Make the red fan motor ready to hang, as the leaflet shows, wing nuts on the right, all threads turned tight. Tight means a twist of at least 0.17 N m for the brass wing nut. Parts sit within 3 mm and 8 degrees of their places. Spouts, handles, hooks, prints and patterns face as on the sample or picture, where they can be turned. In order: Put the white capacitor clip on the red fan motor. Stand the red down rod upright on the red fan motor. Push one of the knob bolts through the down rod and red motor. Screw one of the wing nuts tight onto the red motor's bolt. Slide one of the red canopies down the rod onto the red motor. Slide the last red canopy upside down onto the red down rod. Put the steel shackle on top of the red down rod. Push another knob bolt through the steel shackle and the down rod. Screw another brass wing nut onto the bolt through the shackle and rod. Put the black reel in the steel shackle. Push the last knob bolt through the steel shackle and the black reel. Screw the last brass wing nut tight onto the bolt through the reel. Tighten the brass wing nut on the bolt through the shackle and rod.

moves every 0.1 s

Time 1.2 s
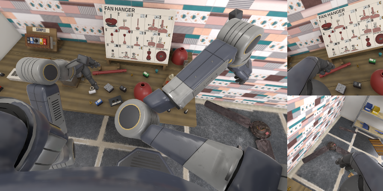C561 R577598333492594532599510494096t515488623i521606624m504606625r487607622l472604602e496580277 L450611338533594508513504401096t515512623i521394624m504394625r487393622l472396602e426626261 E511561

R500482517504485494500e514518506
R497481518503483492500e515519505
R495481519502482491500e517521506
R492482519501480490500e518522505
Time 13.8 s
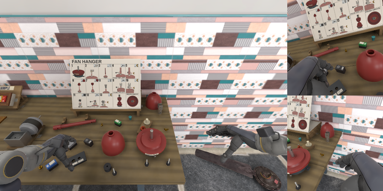C536 R571613324443582500501500600096t515488623i521606624m504606625r487607622l472604602e624574224 L431620321530594514532504405072t515512623i515395624m506456574r490460566l479461560e421634241 E500536

hold
hold
hold
hold
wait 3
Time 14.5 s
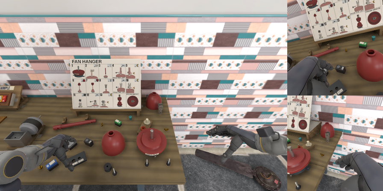C536 R571613324443582500501500600096t515488623i521606624m504606625r487607622l472604602e624574224 L431620321530594514532504405072t515512623i515395624m506456574r490460566l479461560e422634241 E500536

hold
L496501500500497500500t500495502i500510502
L492502502501492500500t500488502i500517502
L486505505502486499500t500489501i500516501
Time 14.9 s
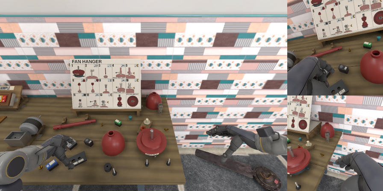C536 R571613324443582500501500600096t515488623i521606624m504606625r487607622l472604602e625574224 L428621322529594517540504408058t515505625i515407626m506456574r490460566l479461560e423635241 E500536

L480507507502480499500t500488500i500511500
L475509509503474499500t500491500i500511500
L473511511503471498500t500489500i500512500
L471511511503470498500t500488500i500511500
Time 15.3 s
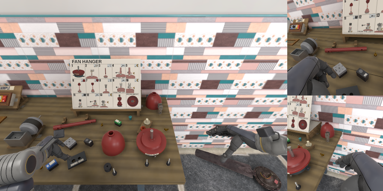C536 R571613324443582500501500600096t515488623i521606624m504606625r487607622l472604602e624574224 L417625327523592531572505431038t515492625i515422626m506456574r490460566l479461560e431637240 E500536

L471511511504470499500t500490500i500505500
L471511512504470499500t500490500i500505500e495499505
L472511512503469499500t500496500i500501500e485497509
L471510512503469499500t500492499i501513498m500500499r500500499l500500499
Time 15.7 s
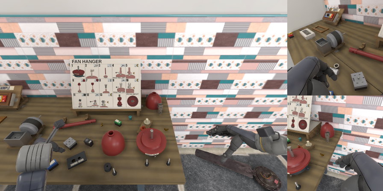C536 R571613324443582500501500600096t515488623i521606624m504606625r487607622l472604602e624574224 L404630333507590542596506471026t515482625i515426626m506456574r490460566l479461560e429637242 E500536

L472510512503469498500t500499500i500502500m501500500r499500500
L472511512503469498500t500491498i500509498r500500499
L472511513504470499500t500499500i499496501m500500501r500500501
L471511513504470499500
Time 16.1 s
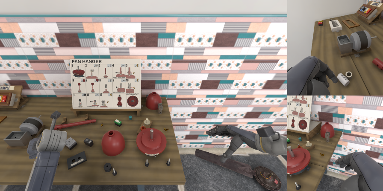C536 R571613324443582500501500600096t515488623i521606624m504606625r487607622l472604602e625574224 L391635339488588546598504518017t515476624i515432625m507456574r490460566l479461559e421633252 E500536

L472510512503470498500l500500501e482485532
L475509511503473498500i500498500e485484531
L479508510503477499500e491486527
L486505507502484499500
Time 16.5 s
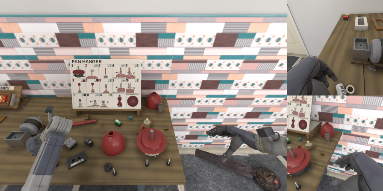C536 R571614324443582500501500600096t515488623i521606624m504606625r487607622l472604602e625574223 L380639344473587542584501554021t515478624i515428625m506456574r490460567l478461560e416627265 E500536

L491502504501490499500
L495501501501495500500
hold
hold
hold
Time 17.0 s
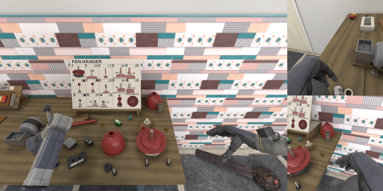C536 R571614324443582500501500600096t515488623i521606624m504606625r487607622l472604602e624574223 L378640345470586541581500559021t515478624i515428625m506456574r490460567l478461560e415626268 E500536

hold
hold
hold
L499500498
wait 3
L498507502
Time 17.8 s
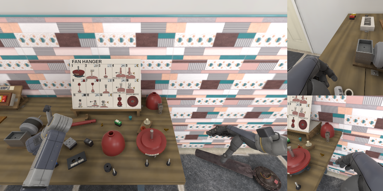C536 R571614324443582500501500600096t515488623i521606624m504606625r487607622l472604602e624574223 L378640345470586541581500559021t515478624i515428625m506456574r490460567l478461560e415626268 E500536

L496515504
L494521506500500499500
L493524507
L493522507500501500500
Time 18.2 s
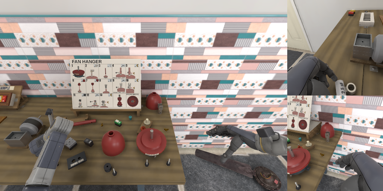C536 R571614324443582500501500600096t515488623i521606624m504606625r487607622l472604602e624574223 L376648348471587540581500559021t515478624i515428625m506456574r490460567l478461560e416626268 E500536

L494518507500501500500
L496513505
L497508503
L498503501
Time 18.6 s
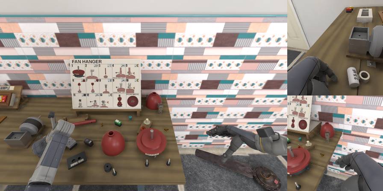C536 R571614324443582500501500600096t515488623i521606624m504606625r487607622l472604602e625574223 L374655350471587540581500558021t515478624i515428625m506456574r490460567l478461560e416626269 E500536

hold
hold
hold
hold
L502494496
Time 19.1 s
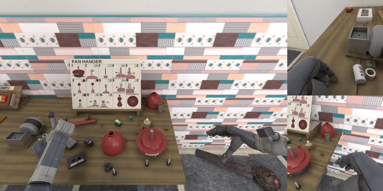C536 R571614324443582500501500600096t515488623i521606624m504606625r487607622l472604602e624574223 L374655351471587540581500558021t515478624i515428625m506456574r490460567l478461560e416626269 E500536

L504487494
L503480494e495498500
L500476497500499500500e492494505
L488476512500498500500
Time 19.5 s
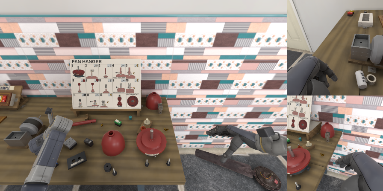C536 R571613324443582500501500600096t515488623i521606624m504606625r487607622l472604602e624574223 L374646350471587540581500559021t515478624i515428625m506456574r490460567l478461560e415625269 E500536

L477480527500498500500
L476485529500498500500
L481490522500498500500
L490494510
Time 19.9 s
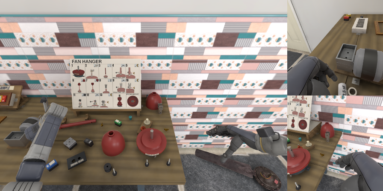C536 R571613324443582500501500600096t515488623i521606624m504606625r487607622l472604602e625574223 L365640360469587539579500562021t515478624i515428625m506456574r490460567l478461560e411615281 E500536

L497497502
hold
hold
L497507502
